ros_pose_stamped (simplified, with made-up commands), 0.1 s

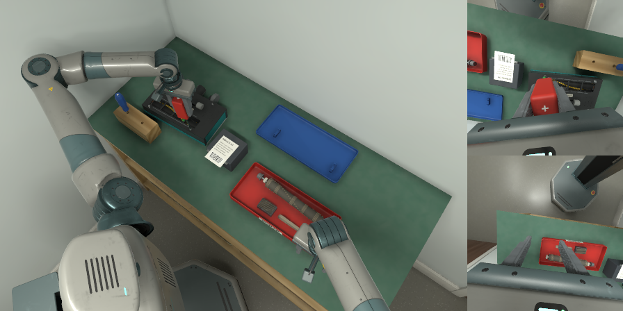R 503 -41 263, 0 0 -100, -51 86 0, 72. L 315 611 203, 1 0 -100, -77 64 -1, 42. Base. Camera 299 -163 1297, 10 44 -89, 93 -35 -7
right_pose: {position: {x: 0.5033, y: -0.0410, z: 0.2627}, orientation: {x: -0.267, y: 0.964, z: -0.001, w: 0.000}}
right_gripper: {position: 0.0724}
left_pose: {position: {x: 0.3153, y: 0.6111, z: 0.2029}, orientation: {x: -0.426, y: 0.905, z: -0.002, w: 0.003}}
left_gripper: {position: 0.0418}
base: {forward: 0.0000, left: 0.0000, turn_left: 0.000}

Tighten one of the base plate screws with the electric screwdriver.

right_pose: {position: {x: 0.5034, y: -0.0411, z: 0.2625}, orientation: {x: -0.267, y: 0.964, z: -0.001, w: 0.000}}
left_pose: {position: {x: 0.3160, y: 0.6110, z: 0.2118}, orientation: {x: -0.444, y: 0.896, z: -0.002, w: 0.002}}
left_gripper: {position: 0.0315}
